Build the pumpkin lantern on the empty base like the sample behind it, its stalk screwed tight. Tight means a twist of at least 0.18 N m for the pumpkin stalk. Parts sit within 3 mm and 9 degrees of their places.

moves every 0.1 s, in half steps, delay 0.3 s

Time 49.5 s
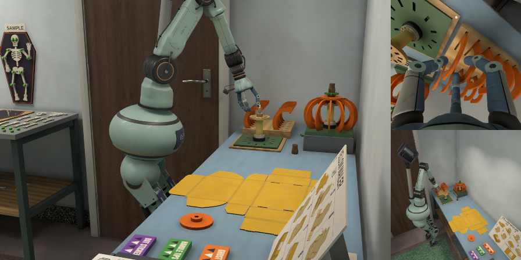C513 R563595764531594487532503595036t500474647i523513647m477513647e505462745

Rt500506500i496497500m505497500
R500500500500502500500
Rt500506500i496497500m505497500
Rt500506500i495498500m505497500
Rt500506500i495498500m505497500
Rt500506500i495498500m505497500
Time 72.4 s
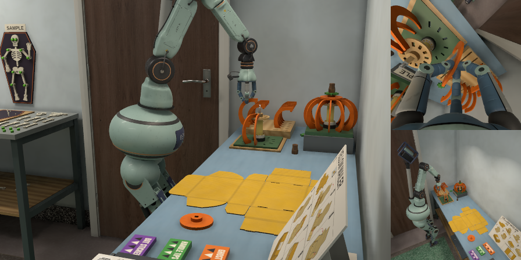C513 R555582745500600499505501600001t500489646i505505644m494505644e498457732

R483522421498476499500
R509520457498486499500
R528514488497494501500
R524508502
hold
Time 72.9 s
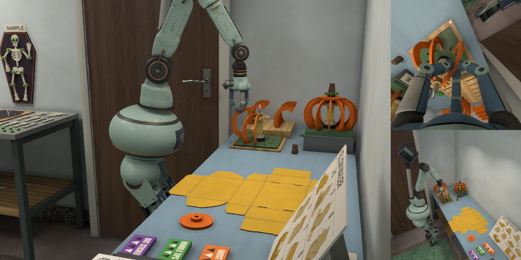C513 R546588721501600499482501598001t500489646i505505644m494505644e494455724

hold
hold
hold
hold
hold
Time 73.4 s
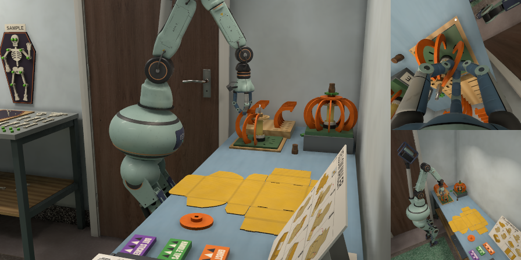C513 R550590720500600498480502598001t500489646i505505644m494505644e499457724

R500502500
R501506498501500503500
R501510498
R501510498
R500510500
R500510500
R500510500
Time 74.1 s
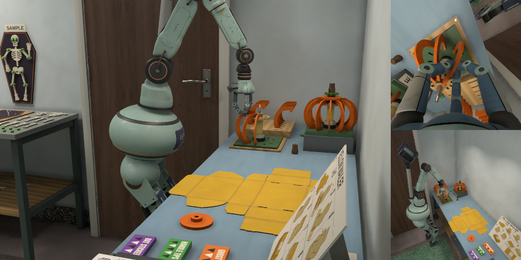C513 R550591720499600498480502598001t500489646i505505644m494505644e500457723

R500510500
R500508500
R500504500
hold
hold
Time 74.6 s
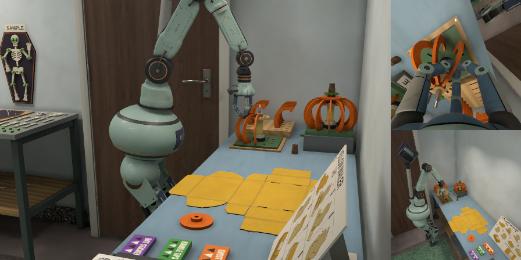C513 R550594720499600498480502598001t500489646i505505644m494505644e502459723

Rt500513493i486490490m513491490
Rt500503499i496498498m503498498
Rt500498500i501501500m499501500
Rt500497500i503502500m497502500
R500494500t500496500i504502500m496502500
R500482500
R500468500i504502500m497501500
R504458505t500499500i505501501m496501501
R528452528500512500500t500499500i505501501
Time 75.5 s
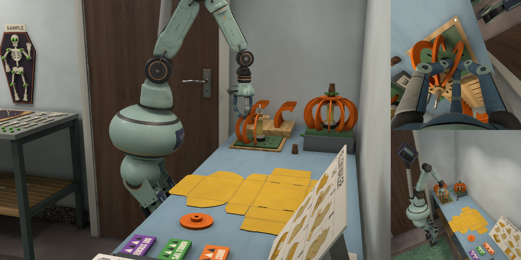C513 R550594720499600498480502598009t500485646i507507645m491507644e502459723

R556452555498524499500i504501502m497501502
R578468573498528499500t500499500i503501501m497501501
R593488579500528500500
R601500581502526501500
R604502580501522498500i501500500
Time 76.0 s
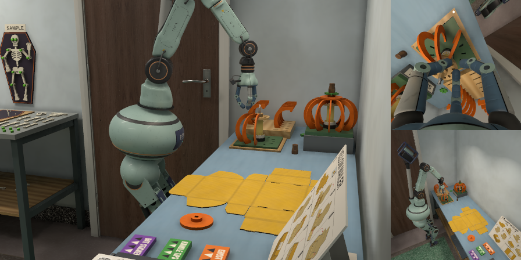C513 R556582726499600497489503599017t500483646i514509646m486509646e497456725

R603504578501520498500
R601504577501522498500
R597506572501526498500
R584510562499526497500
R557522542499520497500
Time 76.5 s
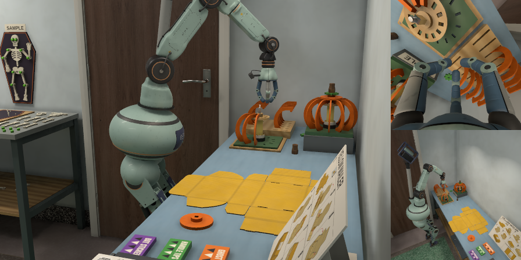C513 R583581748498600497512504599020t500482646i516509646m484509646e515467734

R528530520501512498500
R508520507
R502508501
R500500500501500498500
hold
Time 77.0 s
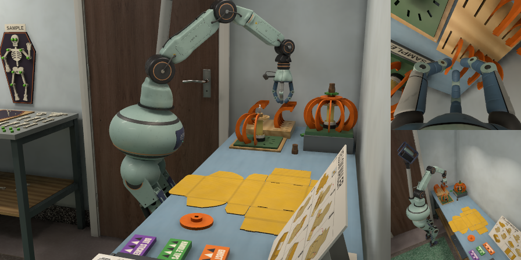C513 R601586762498600496531504595021t500482646i516509646m484509646e529481742

hold
hold
R501516498
R501532498
R501538498
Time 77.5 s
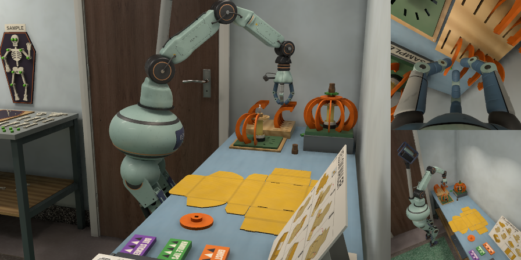C513 R601586762499600497531503595021t500482646i516509646m484509646e529481742

R500532500
R498520499
hold
hold
R500500500
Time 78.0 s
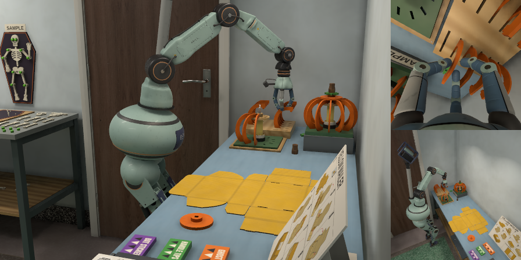C513 R601594762499600497531503595021t500482646i516509646m484509646e531485743

Rt500504500i496498500m503498500
hold
R500500500500502500500t500504500i496497500m503498500
Rt500504500i496497500m504498500
Rt500504500i496497500
Rt500499500i499499500m504498500
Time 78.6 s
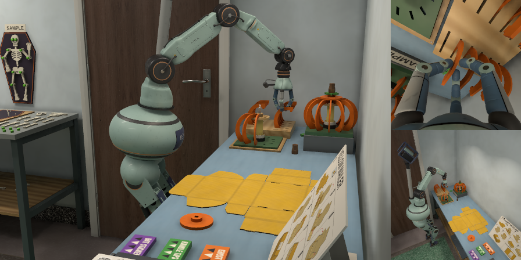C513 R601594762499600497532503595014t500486646i513508646m486508646e532485743

Rt500503498i496497497m504497498
Rt500512494i486491491m513492492
R500498500t500520489i478487484m520488485
R500486500t500521487i479486483m520486484
R500468500t500521488i481486485m518486486
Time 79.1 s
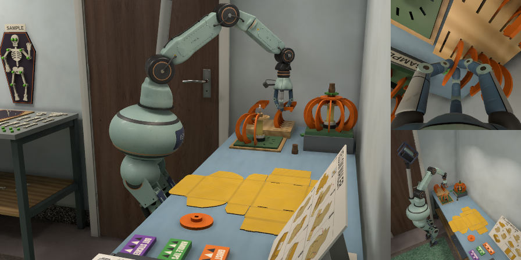C513 R601594762499600497532503595007t500487646i509506646m491506646e532485743

R500444500t500520488i482485485m517486486
R492432498500498500500
R460442482
R425466462
R403492449i483484485m516485486
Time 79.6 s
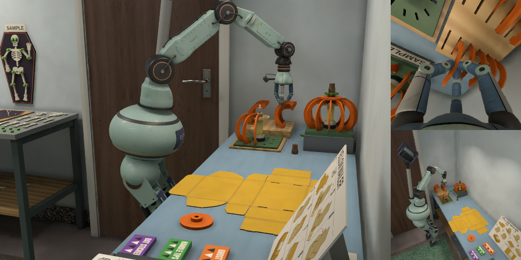C513 R601585762499600497532503595001t500489646i505505644m494505644e529482742

R393512446
R388520445
R388522443i484483486
R388520443
R389520444
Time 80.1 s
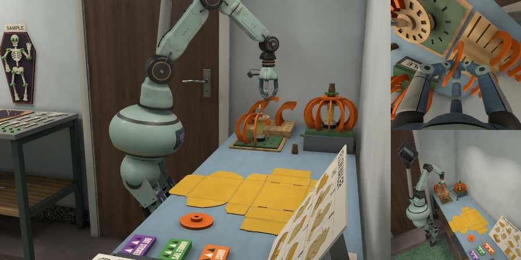C513 R578581750500600497531503595001t500489646i505505644m494505644e514466735

R403522444
R425524446i485483486m515485487
R475520460
R514514476
R522508490
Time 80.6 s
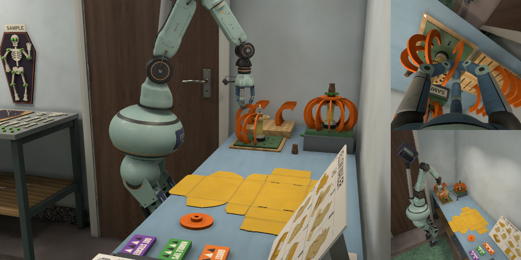C513 R550587735500600497531503595001t500489646i505505644m494505644e498456728

R509502496497500501500
hold
Rt500521487i486482487m514485488
R502500501
hold
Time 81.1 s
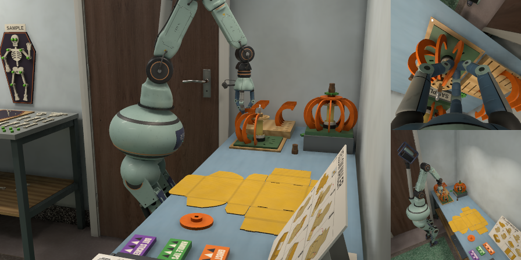C513 R551590730499600496531504595001t500489646i505505644m494505644e500457727

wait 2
R500502500t500522486i487482487m513484488
R502506501502502501500
R502510501504504500500
R502510501
R500510500500500500500
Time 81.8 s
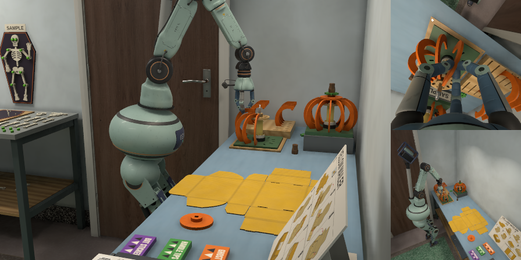C513 R551590730499600496531504595001t500489646i505505644m494505644e500457727

R500510500i488481488m512484489
R500510500
R500510500
R500508500
R500506500
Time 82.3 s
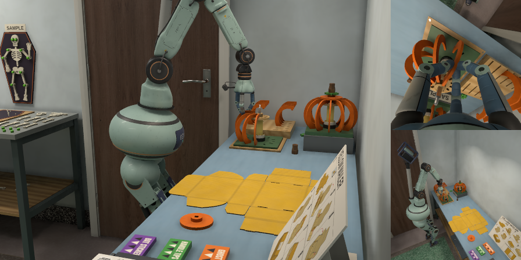C513 R551592730499600498533503594001t500489646i505504644m494505644e502458727

Ri489481487m511485489
hold
R500502500
Rt500516491i491490493m508492494
Rt500504498i498497499m502498499
Rt500498500i501501500m499501500
Rt500496500i503501500m497501500
R500500500t500495500i507503500m495502500
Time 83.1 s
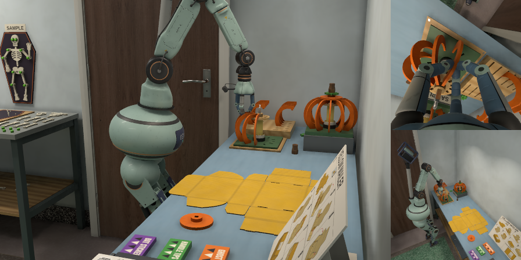C513 R551594730499600498533503594002t500488646i506504645m494504644e503459727

R500490500t500495500i509504501m494503501
R500478500t500497500m494503501
R500466500t500499500m495502501
R504458509t500501500i502501501m497501501
R515458538
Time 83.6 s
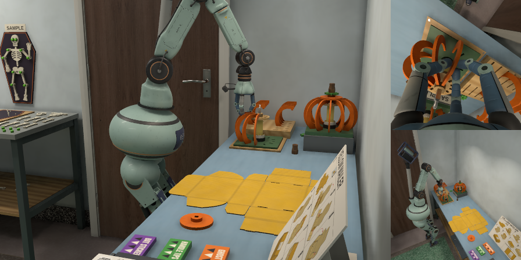C513 R551593730499600498533503594014t500482646i512507645m489507645e503459727

R526464568
R536480590
R541494602500498500500
R541500606
R540500608
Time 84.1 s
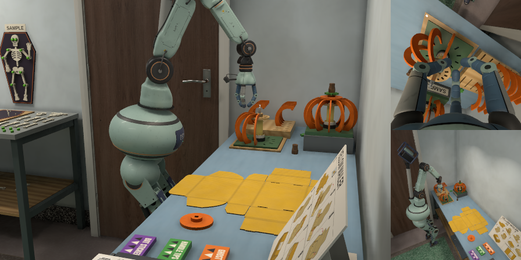C513 R554583738499600497533503594021t500482646i516510647m484509646e497456729

R541500606
R540502604
R535504592
R529508574
R517520542501498498500
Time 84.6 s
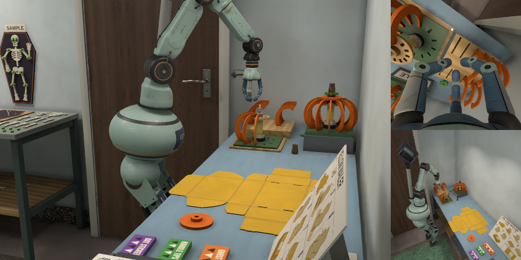C513 R565582766499600497532504595021t500482646i516510647m484509646e507462740

R508526518
R502516504
hold
R498500499
hold
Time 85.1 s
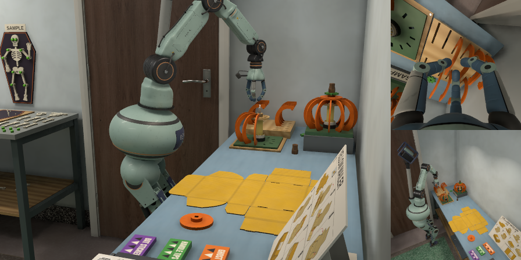C513 R571586783499600497531504595021t500482646i516510647m484509646e514469749

hold
R500514500502502501500
R501530498
R501536498
R500534500
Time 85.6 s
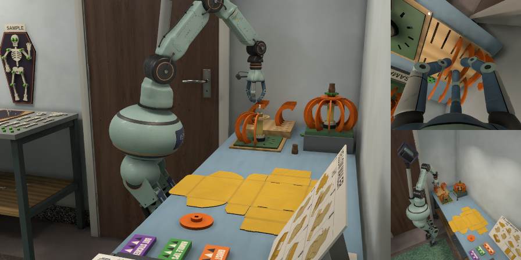C513 R571587783499600497531503595021t500482646i516510647m484509646e514469749

R500520500
hold
hold
Rt500504500i496497500m504498500
hold
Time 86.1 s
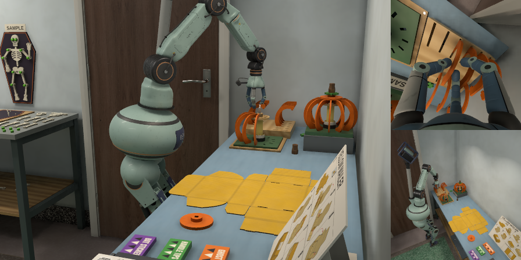C513 R571594783499600498532503595021t500482646i516510647m484509646e517472751

R500500500500502500500t500504500i496497500m504498500
Rt500504500i495497500m504498500
Rt500504500i495498500m504498500
Rt500502499i495498498m504498498
Rt500510494i487492491m512492491
R500498500t500517489i480486483m520487484
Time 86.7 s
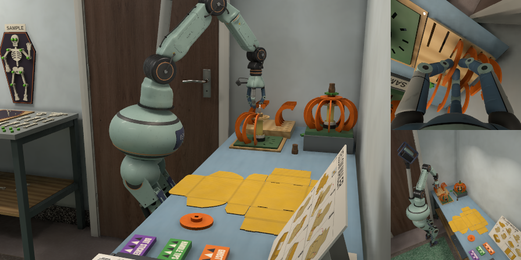C513 R571594782499600498533503594011t500486646i512507647m488507647e517472751

R500486500500498500500t500520488i480486483m520486484
R500468500i482486485m518487486
R500446500i483486486m517487487
R496432495500502500500
R480442466500514500500m516486487
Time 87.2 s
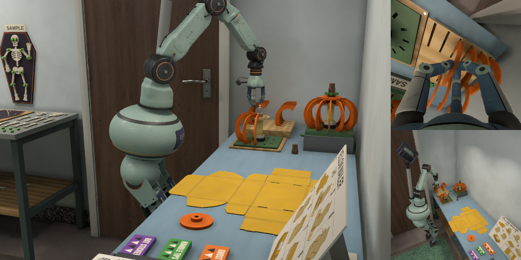C513 R571593782499600498532503595002t500489645i506505644m494505643e517472750

R464468431500528500500m519487485
R452494408499540502500
R447514400499546502500i484485487
R449528397499544502500i480487484
R455532398499538502500
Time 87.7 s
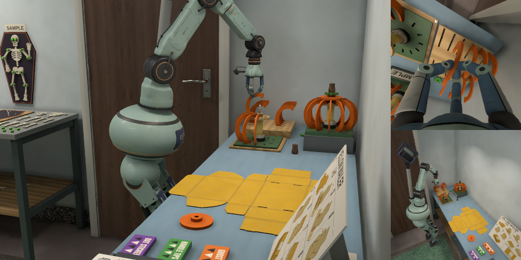C513 R567580775499600498542502591001t500489645i506505644m495505643e508463743

R470532404497528501500
R487530414498522499500
R506522437
R517514459499504502500
R515506481
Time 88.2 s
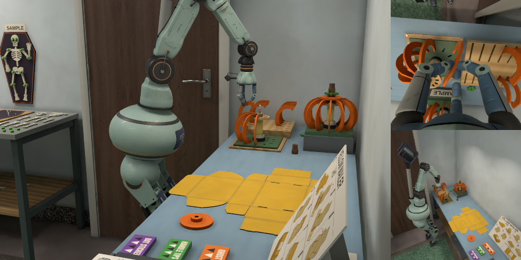C513 R555586748498600498572503570001t500489645i506505644m495505643e501458732

hold
R500500500
hold
hold
hold
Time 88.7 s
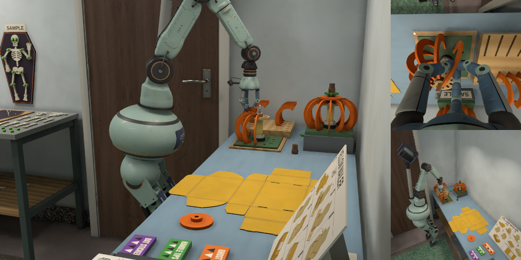C513 R557589738497600499575503566001t500489645i506505644m495505643e504460729

hold
R500502500
R498506499500502500500
R497510498
R498510499
R500510500
R499510502
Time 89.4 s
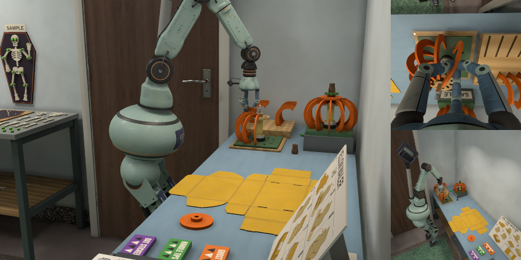C513 R557590738497600498576503565001t500489645i506505644m495505643e505460729

R499510502
R500510500
R500508500
R500506500
hold
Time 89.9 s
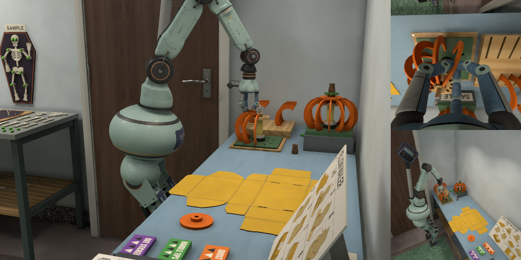C513 R557593738497600498576503565001t500489645i506505644m495505643e507461730

hold
Rt500510495i489493493m510493493
R500500500500502500500t500499500i499500500m501500500
Rt500498500i502501500m498501500
Rt500496500i503502500m497502500
R500494500
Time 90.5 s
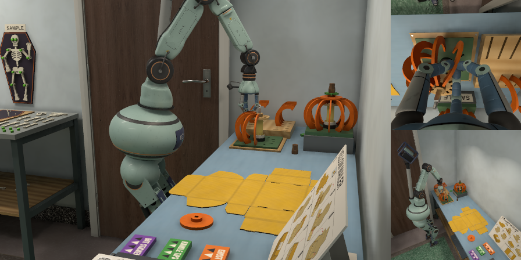C513 R557594738497600498576503565002t500488645i506505644m495505643e507461730

R500482500i502501500m498501500
R500468500i504502501m496501501
R505458503500498500500t500499501i505502502m495501502
R530456520500490500500t500498501i505502501m494501502
R556462539500482500500i504501501m496501502
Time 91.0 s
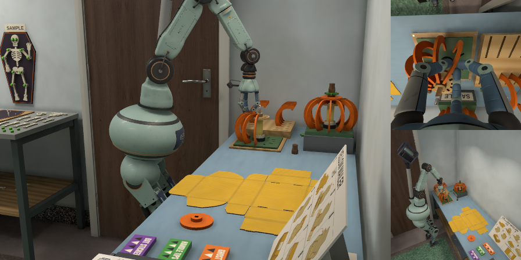C513 R557591738497600498577503564010t500484646i509507645m491507644e506461730

R577476555500474500500m497501501
R590492563500470500500
R596500566501468498500
R596500566501468498500
R595500568501468498500
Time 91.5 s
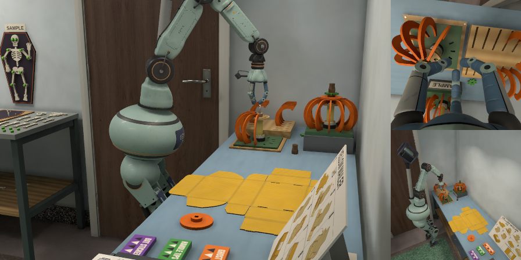C513 R570582747497600498566503575019t500482647i515509646m485509646e506461732

R593500567499470497500
R585502560499472497500
R575506550501476498500
R548516532501484498500
R522526515
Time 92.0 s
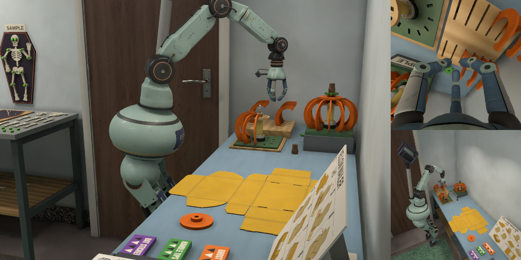C513 R595582765499600497541504591020t500482647i515509646m485509646e523475742

R507520504501498498500
hold
hold
hold
hold
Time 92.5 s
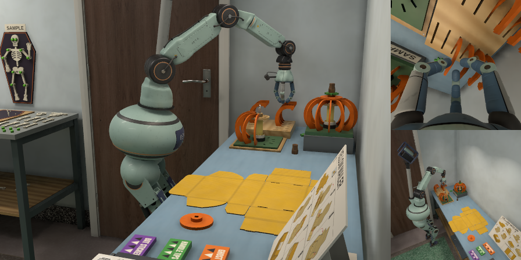C513 R604586772499600497532503595020t500482647i515509646m485509646e531486747

R500516500
R500532500
R501540498
R501534498
R500522500
hold
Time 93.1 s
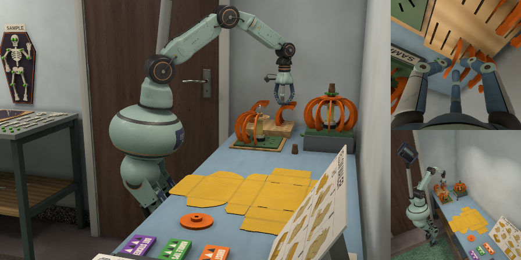C513 R604590771499600497532503595020t500482647i515509646m485509646e532487747

hold
hold
Rt500505500i497498500m504498500
hold
Rt500505500i496498500m504498500
Rt500505500i496498500m504498500
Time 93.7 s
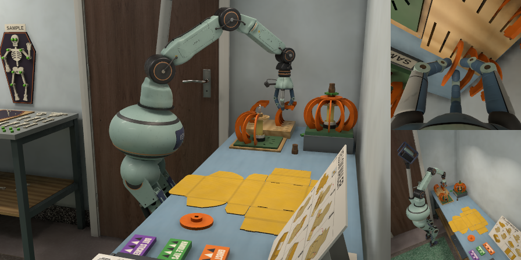C513 R604595771499600497532503595020t500482647i515509646m485509646e534489747

Rt500502500i496498500m504497500
Ri499499499m501499499
Rt500509495i491493494m510493494
R500498500t500517490i482489487m518489487
R500486500t500521487i478486484m522486483
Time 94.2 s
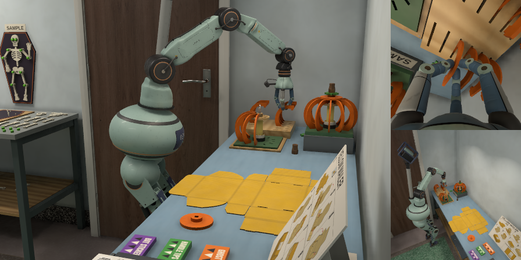C513 R604595771499600497532503595009t500487647i511507647m490507647e533489747

R500468500t500521487i482487486m518486485
R500446500i483486486
R495430497500502500500t500520488i481487485m520486484
R468434479500518500500
R439452458502534501500
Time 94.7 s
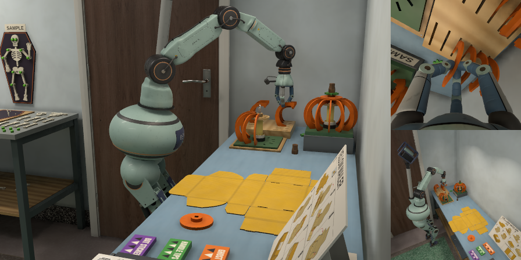C513 R604590771499600497532503595002t500489646i506506644m495506644e532487747

R419474444502544501500
R409490438499552502500
R409500441499558502500
R417506448499560502500
R422524460499566502500
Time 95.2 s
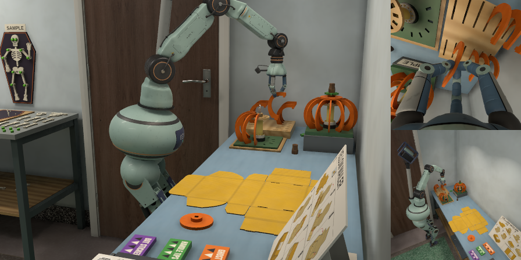C513 R591577762499600498556502583001t500489646i506506644m495506644e521473741

R431542472501568503500
R443550470501562503500
R457546459499550502500
R478530458499528502500
R496516463500510500500
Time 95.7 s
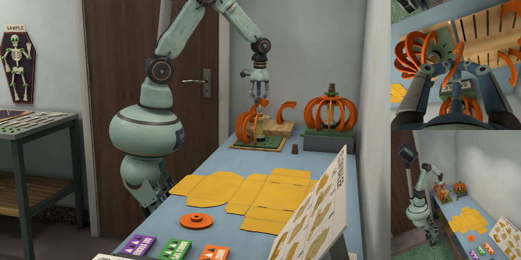C513 R569584750497600499593503537001t500489646i506506644m495506644e509463734

R503508479
hold
hold
hold
hold
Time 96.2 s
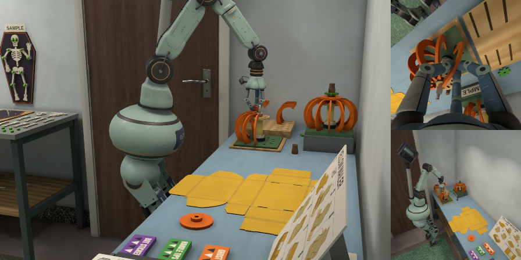C513 R565590741497600500598503520001t500489646i506506644m495506644e509463731

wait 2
R500502500
R498506499499500502500
R498510499501500503500
R500510500
R500510500
R500510500
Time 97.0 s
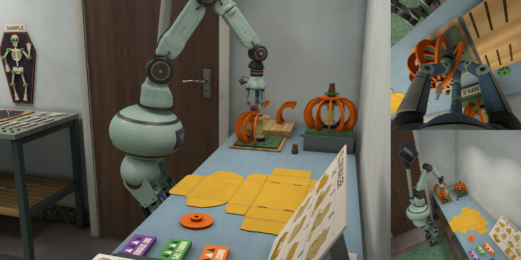C513 R565590742496600499598504520001t500489646i506506644m495506644e510463731

R500510500
R500510500
R500510500
R500508500
hold
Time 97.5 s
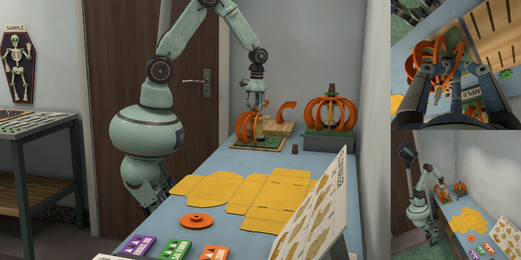C513 R565593742496600500598504520001t500489646i506506644m495506644e512464731

hold
Ri482487486m518487486
R500500500500502500500t500510495i491493494m509493494
Rt500499500i500500501m500500501
Rt500498500i502501500m498501500
R500500500t500496500i504502500m497502500
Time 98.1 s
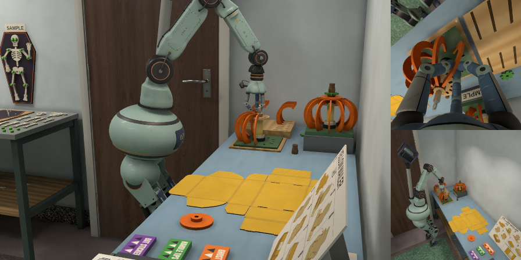C513 R565594742496600500598504520001t500489646i506506644m495506644e513465731

R500492500t500497499m497502499
R500482500
R502468501t500498500i503501501m496501501
R502460504500496500500t500498501i504501502m495501502
R507456527500480500500i505501502m495501502
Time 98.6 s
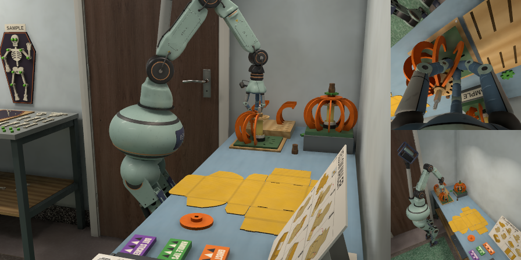C513 R565594742496600500598504519009t500485646i509507644m492507644e512465731

R511460557500462500500m496501501
R516476581500448500500t500499500
R517492595500440500500
R517500602500440500500i501501500
R517502602501442498500
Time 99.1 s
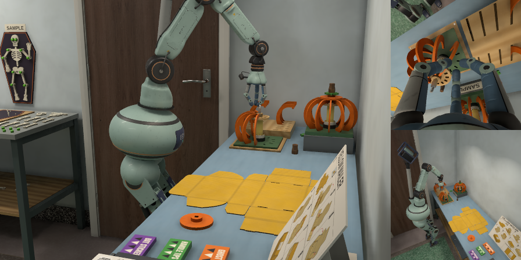C513 R567584748496600499594504533018t500482647i514509646m486509646e507462733

R517502602501442498500i501500500
R517500602500444500500
R517502595500448500500
R514506577500454500500
R509518549502468501500
